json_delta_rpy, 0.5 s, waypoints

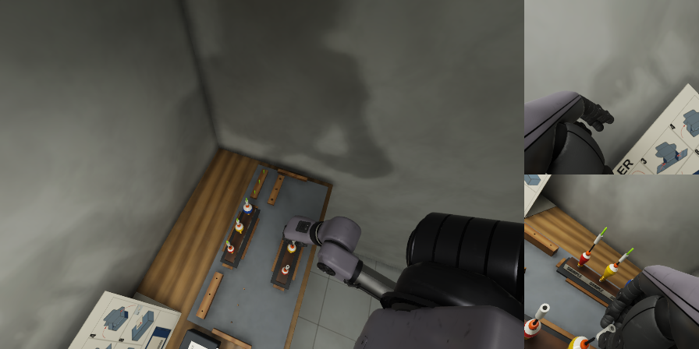R 228 -273 209, -4 -4 -100, 98 17 -5, 1, tips 15 39 124, 21 57 125, 5 53 125, -12 42 59, -27 39 54. L 450 340 395, 0 0 -100, -100 0 0, 96, tips 15 12 123, 26 -105 124, 5 -106 125, -16 -106 122, -40 -102 103. Base. Head -54 60. Camera 199 -54 987, 29 -40 -87, -81 -58 0

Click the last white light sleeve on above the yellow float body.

{"right": {"position": {"x": 0.9, "y": 1.2, "z": -11.5}, "rotation": {"roll": -0.4, "pitch": 3.2, "yaw": -0.1}, "grip": 0.00, "thumb": {"thumb_x": 0.2, "thumb_y": 5.0, "thumb_z": -1.5}, "index": {"index_x": 0.0, "index_y": -2.1, "index_z": -0.7}, "middle": {"middle_x": 0.0, "middle_y": -2.2, "middle_z": -1.1}, "ring": {"ring_x": 0.1, "ring_y": 0.0, "ring_z": 0.4}, "little": {"little_x": 0.2, "little_y": 0.1, "little_z": 0.8}}, "left": {"position": {"x": -0.2, "y": -0.1, "z": 0.2}, "thumb": {"thumb_x": 0.0, "thumb_y": -0.1, "thumb_z": 0.0}, "index": {"index_x": 0.0, "index_y": 0.1, "index_z": 0.0}, "middle": {"middle_x": 0.0, "middle_y": 0.1, "middle_z": 0.0}}, "base": {"forward": -0.1, "left": -0.4, "turn_left": 0.0}}
